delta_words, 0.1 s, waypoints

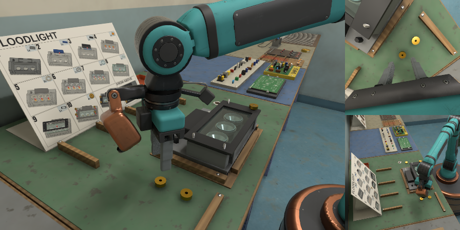R -12 308 399, 0 100 0, 38 0 -93, 44. Camera 388, 2 47 88, 100 -4 0

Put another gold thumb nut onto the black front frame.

R left 1 down 2 near 1 ccw 1
